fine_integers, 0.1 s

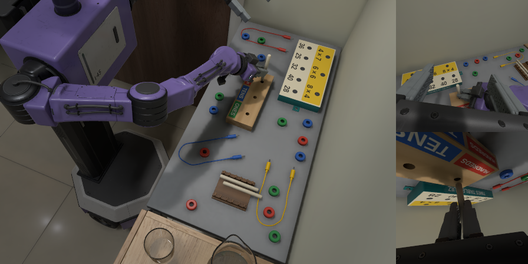R 544 288 93, 53 60 -60, -75 67 0, 10. L 482 302 334, 84 -25 -48, -38 -91 -18, 94. Camera 629 -547 974, -19 49 -85, 93 38 1
54394,28834,9321,-9192,20528,4632,1048,48154,30242,33410,25833,-6596,15761,9400

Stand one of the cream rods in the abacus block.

54440,28756,9089,-9129,20441,4717,48,48157,30227,33415,25835,-6600,15763,9400
